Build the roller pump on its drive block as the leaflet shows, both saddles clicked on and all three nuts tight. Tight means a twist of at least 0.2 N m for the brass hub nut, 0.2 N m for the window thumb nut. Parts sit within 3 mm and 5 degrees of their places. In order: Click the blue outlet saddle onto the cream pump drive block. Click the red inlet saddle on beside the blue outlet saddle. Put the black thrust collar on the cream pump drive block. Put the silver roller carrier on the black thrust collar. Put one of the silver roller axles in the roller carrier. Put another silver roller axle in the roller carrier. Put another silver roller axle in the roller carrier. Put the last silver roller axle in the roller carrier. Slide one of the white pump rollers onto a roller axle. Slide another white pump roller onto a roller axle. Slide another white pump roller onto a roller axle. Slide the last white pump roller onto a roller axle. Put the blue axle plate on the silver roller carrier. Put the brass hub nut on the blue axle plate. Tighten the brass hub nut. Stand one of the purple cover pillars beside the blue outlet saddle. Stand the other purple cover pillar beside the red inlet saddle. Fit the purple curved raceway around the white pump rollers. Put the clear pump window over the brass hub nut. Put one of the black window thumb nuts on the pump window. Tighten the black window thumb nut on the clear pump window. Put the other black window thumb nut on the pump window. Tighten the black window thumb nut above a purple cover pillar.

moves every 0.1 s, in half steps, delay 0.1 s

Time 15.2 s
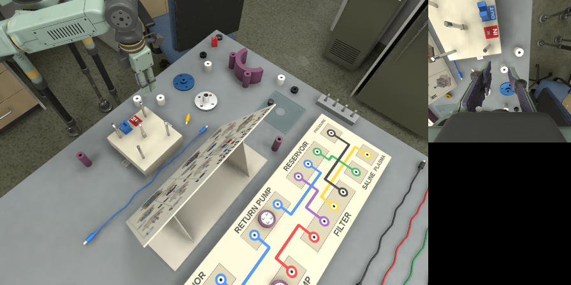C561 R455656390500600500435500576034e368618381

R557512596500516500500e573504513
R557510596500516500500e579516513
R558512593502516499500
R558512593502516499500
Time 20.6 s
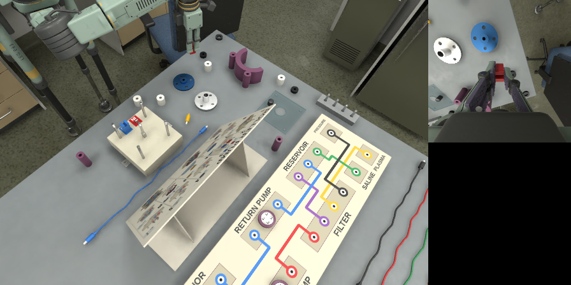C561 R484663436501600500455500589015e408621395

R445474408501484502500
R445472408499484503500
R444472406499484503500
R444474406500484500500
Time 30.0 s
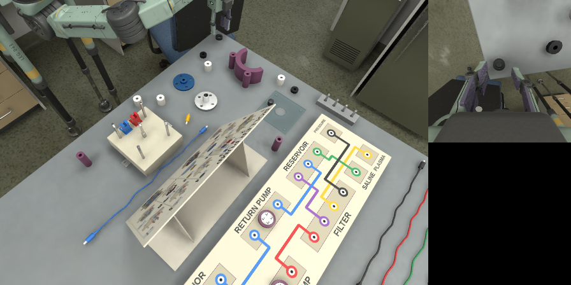C561 R510681483500600500423500436048e440635429

R502532499
R502538499502500499500
R500532500
R500520500
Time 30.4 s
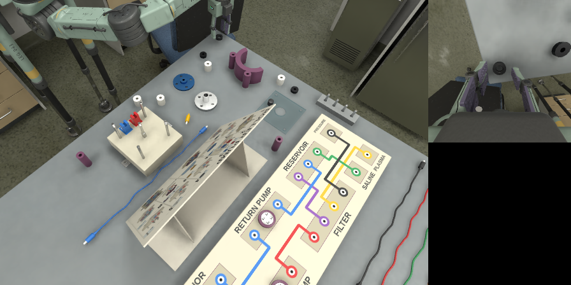C561 R511687483500600500423500436048e440638428

hold
hold
R500500500500500500460
R500500500500500500460
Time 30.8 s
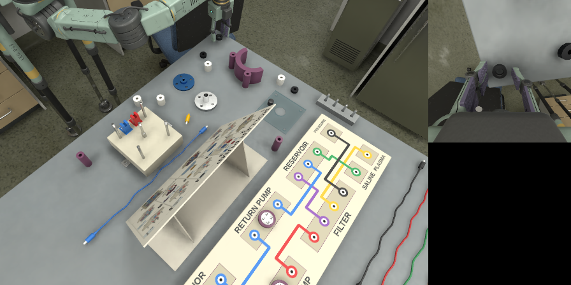C561 R511689483500600500423500436048e441640427

R500500500500500500460
R500500500500500500460
hold
hold
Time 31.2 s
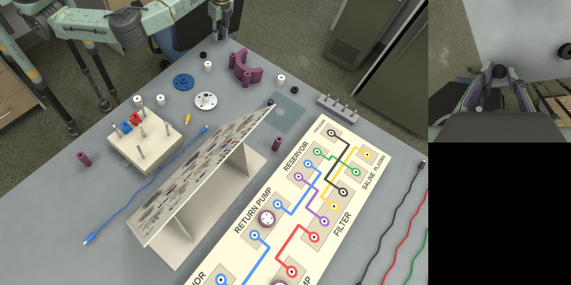C561 R511689483500600500423500436029e441640427

hold
hold
hold
hold
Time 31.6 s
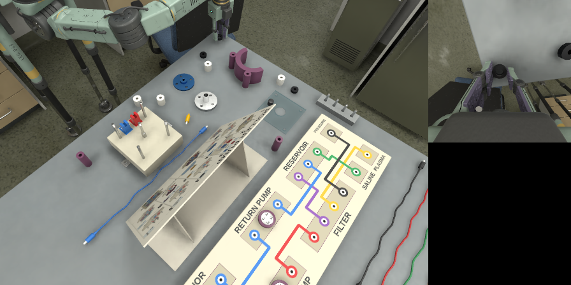C561 R511689483500600500423500436028e441640427

R500480500
R498458494
R486436471
R475428445
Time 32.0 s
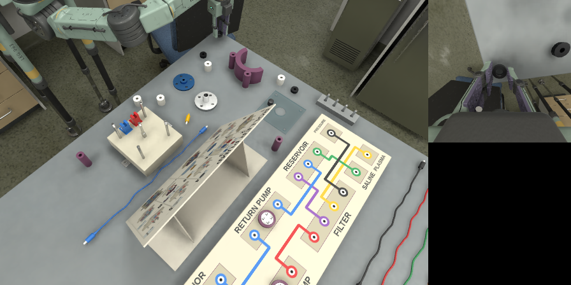C561 R510684482500600500423500436028e440638427

R465436421
R458454409
R455468402499498503500
R454476400
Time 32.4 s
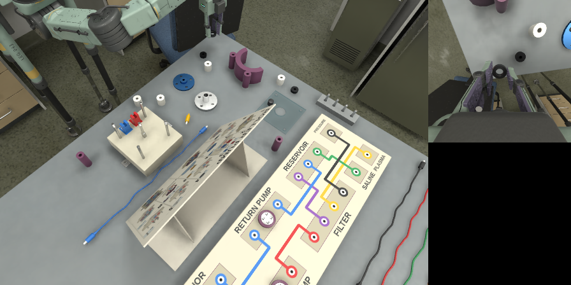C561 R502671465501600500423501436028e432631415

R454482398
R454482398
R454482398
R454482400500498500500
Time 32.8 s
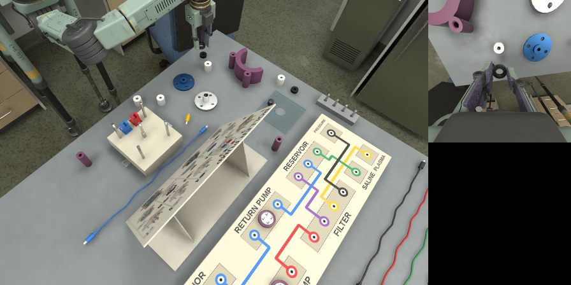C561 R493667443500600500424500435028e419630400

R454482398
R452482401
R454480398
R454482398
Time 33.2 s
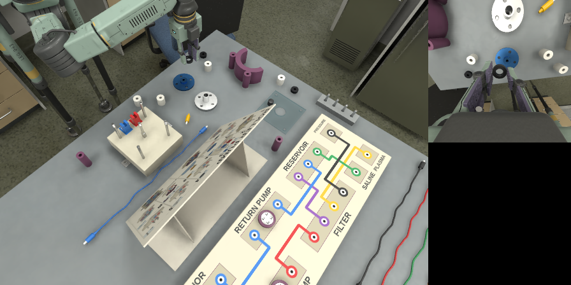C561 R482663422501600500424501434028e405630389

R454482398499498503500
R454482400e433482478
R454480398e431470485
R453480396500500500500e436480486
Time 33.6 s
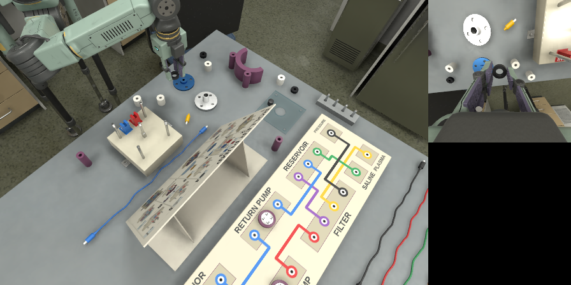C561 R473659400500600500425500434028e391628382

R454482398
R454482400500498500500
R454480400
R455482402
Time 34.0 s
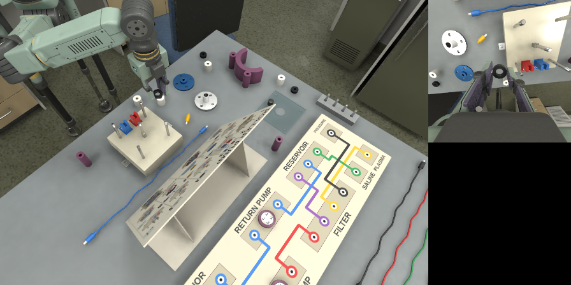C561 R462655378500600501426501433028e379626379

R457486407
R463492416
R474502443
R485512469
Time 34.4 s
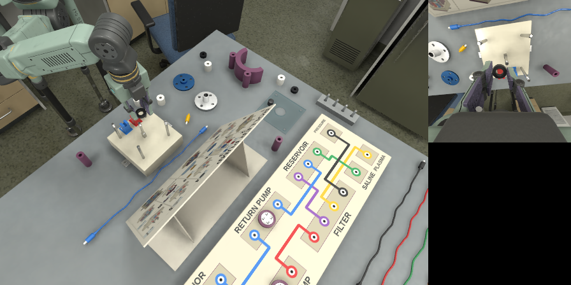C561 R454652359500600501426501433028e373626378

R495512487
hold
hold
hold
hold
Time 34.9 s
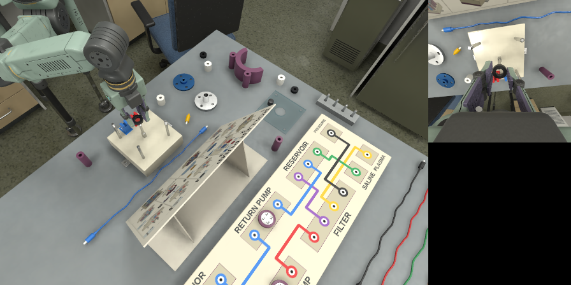C561 R453654357500600501426501433028e372627377

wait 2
R501508502500498500500
R501518502
R500528500
R500534500
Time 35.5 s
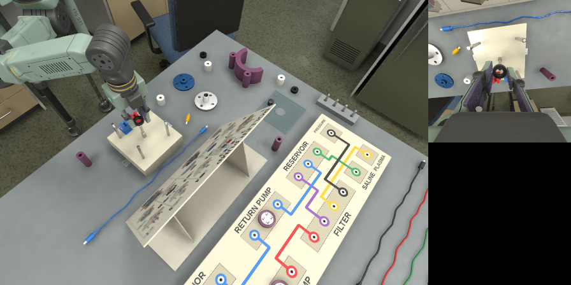C561 R453656357500600501426500432028e371628377

R500552500499500498500e481506495
R500568500e476506495
R500568500
R500560500
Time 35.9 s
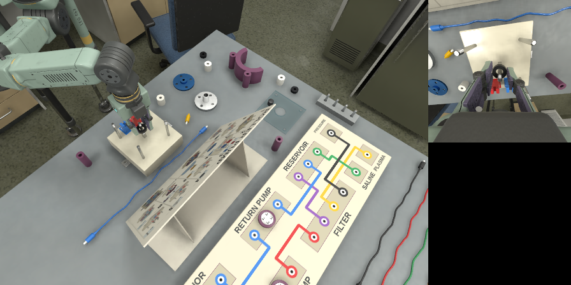C561 R453668357500600500426500432028e368630376

R499542498
R500528500
R500512500
hold
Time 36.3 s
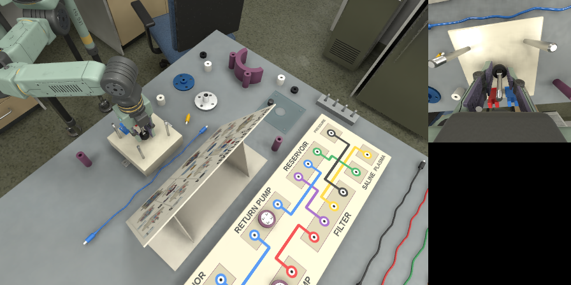C561 R453677357501600500426501432028e366635374

R500500500
hold
R500500500500500500510
R500500500500500500509
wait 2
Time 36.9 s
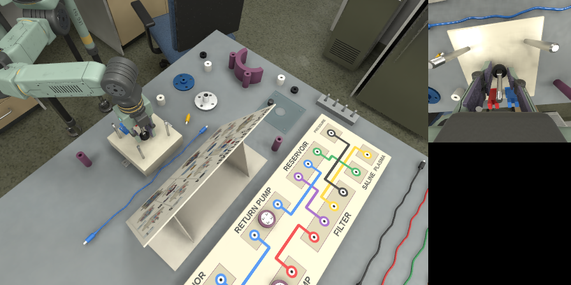C561 R453677357501600500426501432034e366635374

hold
hold
R500484500
R500462500
R500432500
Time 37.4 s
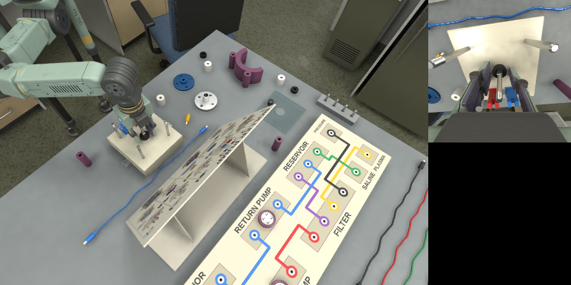C561 R453676357501600500426501432037e366635374

R501412502
R507398506
R515406515501496502500
R539442536499490503500
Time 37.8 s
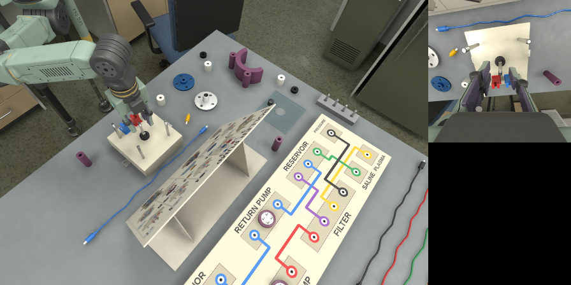C561 R453659357501600500426501432037e370627377

R560484557498486501504
R572516565500482500500
R573530567500482500500
R573536567500482500500
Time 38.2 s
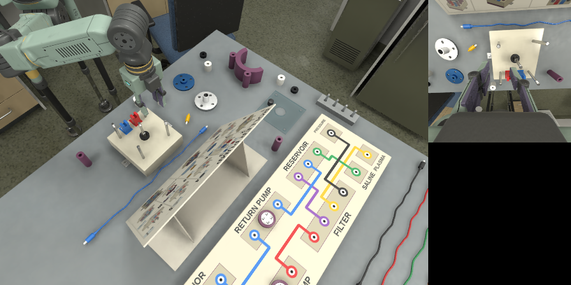C561 R464652368500600500433500426041e381623381

R573536567500482500500
R571534568500482500500
R571536568499482498500
R573534567499482498500
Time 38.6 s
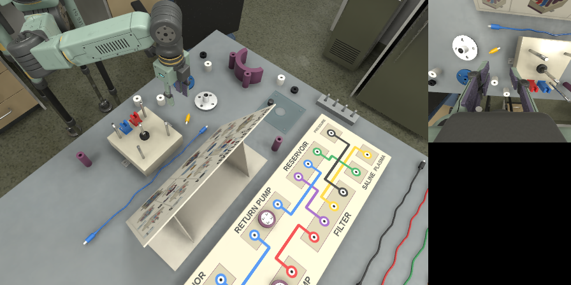C561 R480660382499600500444500417041e394626385

R570534564500484500500
R566534561502484499500
R554532551501486497500
R533528532499492498500
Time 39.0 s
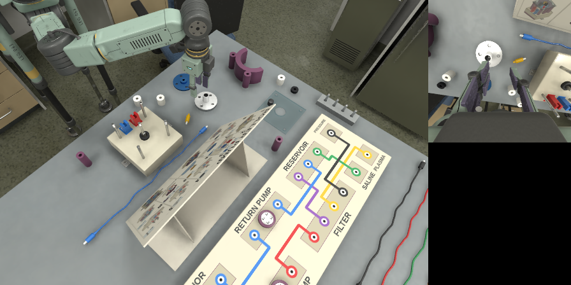C561 R495667396499600500454500411041e408630391

R514524514
R503514503
R500504500
R500500500
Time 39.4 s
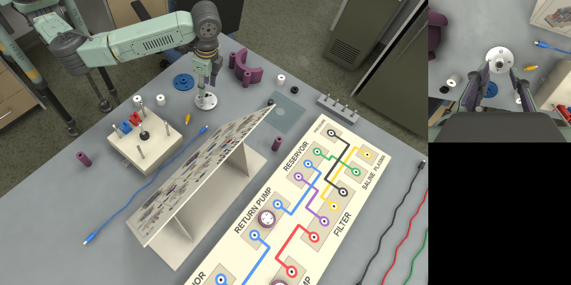C561 R499672400500600500458500409041e412632393

hold
hold
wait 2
R500516500
R499534498
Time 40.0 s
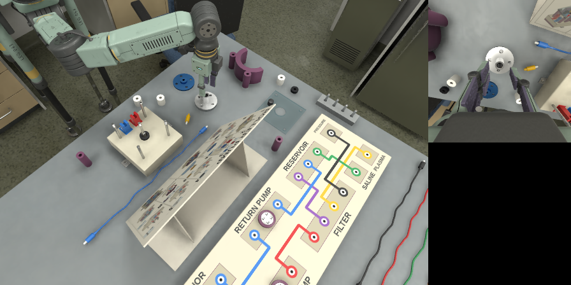C561 R499672400500600500458500409041e412632392

R499550498
R499556498
R500546500
R500532500
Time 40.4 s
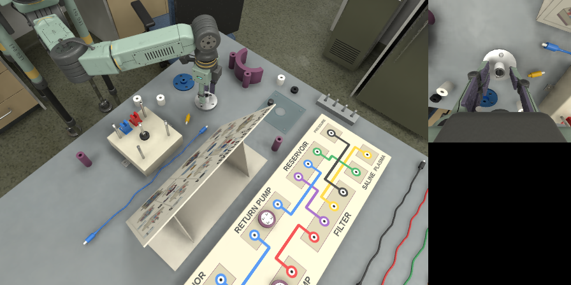C561 R499683400500600500458500409041e411637390

R501516502
R500506500
hold
R500500500500500500460
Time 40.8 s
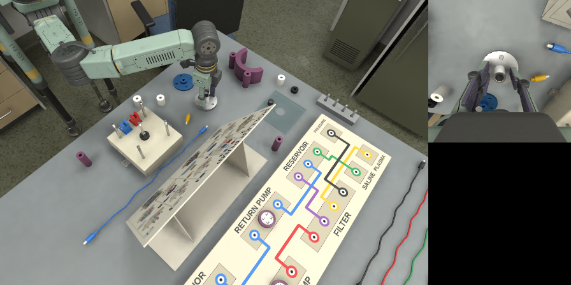C561 R499686400500600500458500409041e410639389

hold
hold
hold
hold
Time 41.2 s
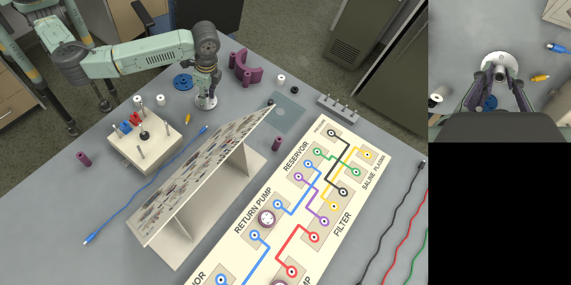C561 R499686400500600500458500409022e410639389

hold
hold
hold
hold
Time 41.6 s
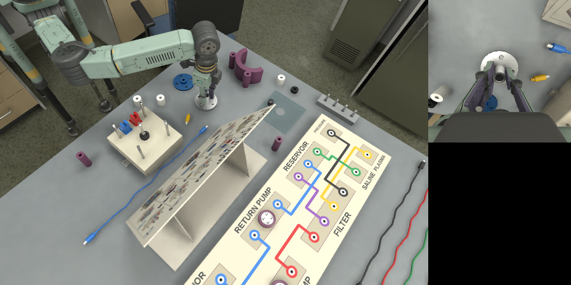C561 R499686400500600500457500409022e410639389

hold
R500482500
R497460497
R486434486
R471418473500502500500
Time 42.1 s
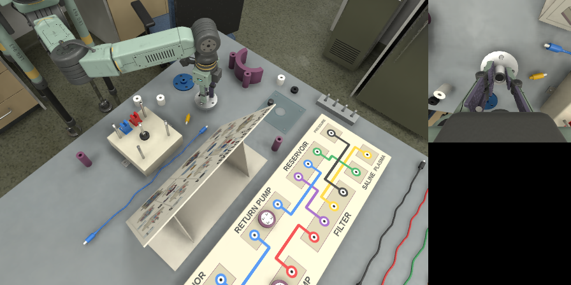C561 R499682400500600500458500409021e410637390

R454418456500504500500
R441430446500504500500
R434442441500504500500
R433446437501506502500
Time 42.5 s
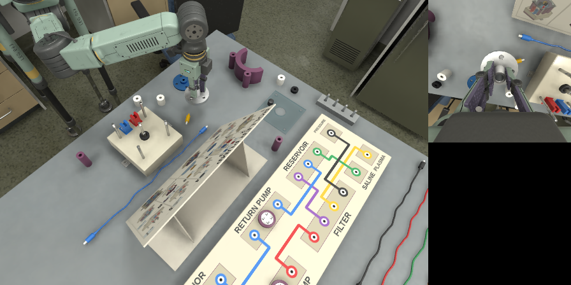C561 R490666391501600500456500410021e403630388

R430444436501506502500
R431444438500506500500
R431446438
R432446435500504500500
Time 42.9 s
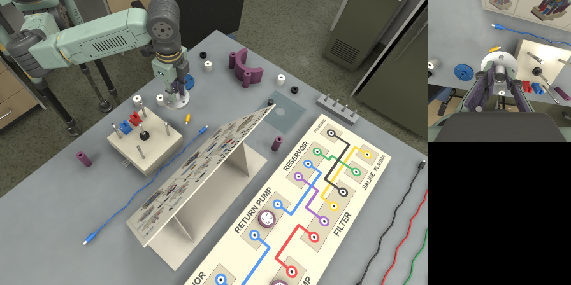C561 R475654378500600500452500412021e390625384

R429450432501506502500
R430460436499506503500
R436484440498504501500
R444504448500504500500
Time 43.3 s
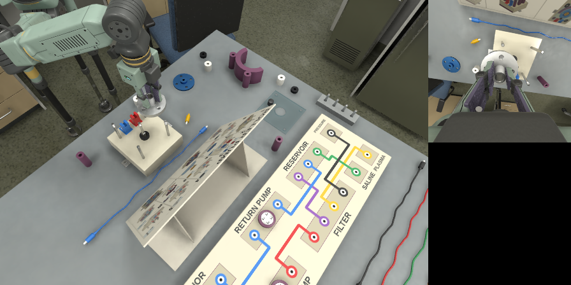C561 R462645366500600500449501414021e380621382

R467520468
R486524488
R500516500
hold
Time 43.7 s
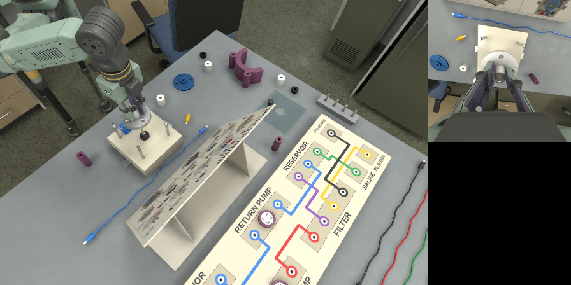C561 R452647357500600500447501415021e373623380

hold
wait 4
R500512500
R500524500e490504498
R500528500e490506496
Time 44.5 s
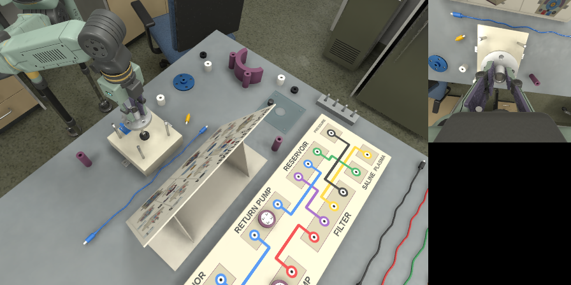C561 R453649357500600500447500415021e373623379

R498524501
R500530500
R500540500
R500552500
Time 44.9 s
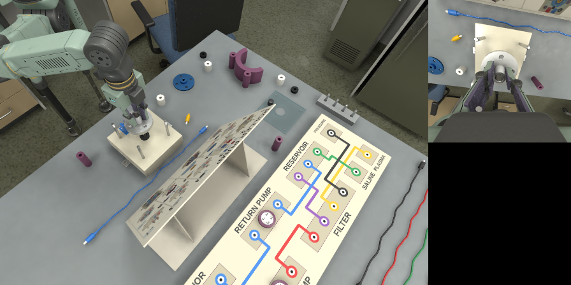C561 R453655357500600500447500415021e371626378

R500560500
R500552500
R500540500
R498526501
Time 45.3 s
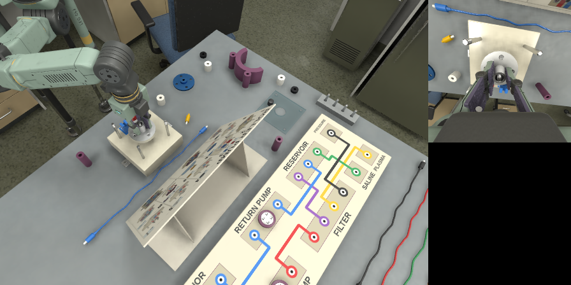C561 R453667357500600500447500415021e368631376

R498520501
R500510500
hold
hold
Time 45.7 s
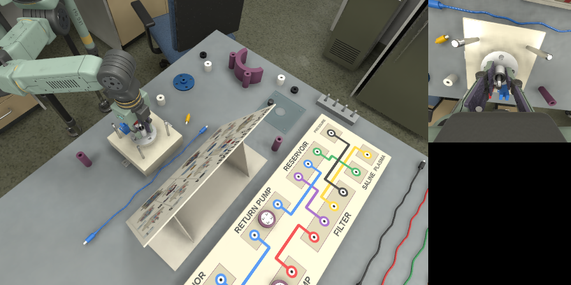C561 R452671357500600500447500415021e367634375

R500500500498500501510
R500500500498500501509
hold
hold
